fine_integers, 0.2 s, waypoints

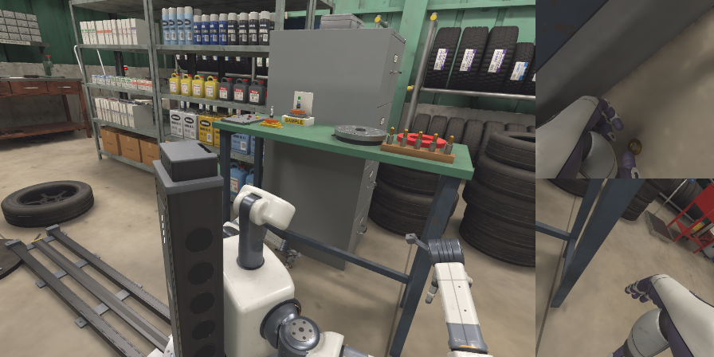R 556 -285 524, 0 0 -100, 100 0 0, 96, tips 15 -12 123, 21 106 124, 4 106 125, -13 107 122, -28 104 102. L 604 514 15, 3 1 -100, -89 -46 -3, 19, tips 17 -23 107, 17 -70 108, 6 -44 74, -10 -40 66, -22 -39 60. Base. Camera -244 -557 1129, 48 79 -38, 87 -50 5
55567,-28548,52405,-22218,-22211,2,9600,1495,-1204,12306,2111,10565,12424,395,10633,12532,-1255,10669,12162,-2809,10438,10221,60423,51439,1488,-26623,16183,-252,1913,1681,-2300,10673,1716,-7050,10761,602,-4376,7393,-995,-4011,6599,-2154,-3914,5965,0,0,0

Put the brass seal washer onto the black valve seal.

55564,-28557,52400,-22218,-22209,1,9600,1492,-1200,12307,2112,10562,12425,393,10631,12533,-1256,10666,12164,-2810,10436,10223,60424,51440,1288,-26622,16173,-258,1967,1728,-2259,10682,1716,-7067,10768,602,-4370,7479,-1019,-4028,6610,-2119,-3924,5989,-11,19,0
